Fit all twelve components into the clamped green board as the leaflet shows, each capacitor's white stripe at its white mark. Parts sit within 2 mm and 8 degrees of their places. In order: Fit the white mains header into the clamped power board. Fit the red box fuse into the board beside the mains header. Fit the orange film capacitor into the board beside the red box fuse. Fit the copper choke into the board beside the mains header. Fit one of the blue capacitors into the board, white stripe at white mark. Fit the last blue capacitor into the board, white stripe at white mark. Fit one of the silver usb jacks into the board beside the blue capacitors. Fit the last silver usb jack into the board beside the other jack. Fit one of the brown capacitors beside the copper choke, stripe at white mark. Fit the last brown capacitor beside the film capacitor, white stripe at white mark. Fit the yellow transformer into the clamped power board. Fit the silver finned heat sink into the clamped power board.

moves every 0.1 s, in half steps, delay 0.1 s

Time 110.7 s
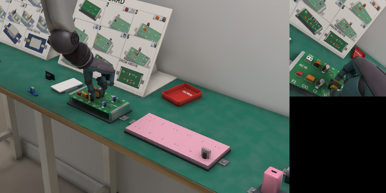C529 R465670557501600501568499573008t515530624i515562626m506544571r490540563l479539556e431533544

hold
hold
hold
hold
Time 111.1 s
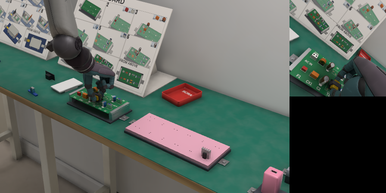C529 R464673557501600501563499578008t515530624i515562626m506544571r490540563l479539556e434536543

hold
hold
R501500497
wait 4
R499502498500498500500
R498506496
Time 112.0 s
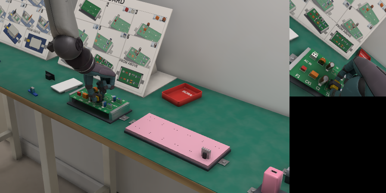C529 R465673557500600501563499577008t515530624i515562626m506544571r490540563l479539556e435536542

R498510496
R497510499
R497506499
hold
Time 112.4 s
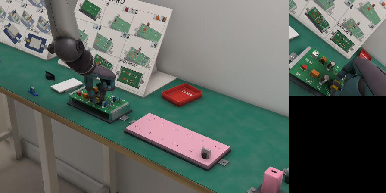C529 R465674556500600501563499578008t515530624i515562626m506544571r490540563l479539556e435537543

hold
R497498497
R497494497
R497494499500502500500
R497496499
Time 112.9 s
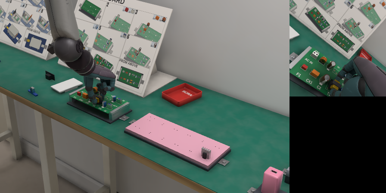C529 R465674557500600501563499578008t515530624i515562626m506544571r490540563l479539556e435537543

R497500499
R497504499
R499504498
hold
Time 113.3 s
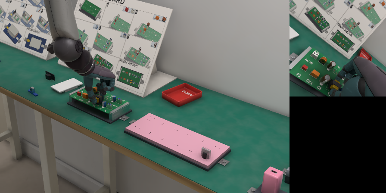C529 R465674557500600501563499577008t515530624i515562626m506544571r490540563l479539556e435537543

hold
hold
R497502499500502500500
R497504499t501503499i500499499m500500499
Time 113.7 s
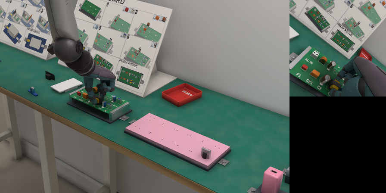C529 R465675557500600501563499577008t515530624i515562626m506544571r490540563l479539556e435538543

R497504499t500501500i500499500
Rt500499500i500501500m500500501
R499500498t500496500i500503500m500500501
Rt500496500i500504500
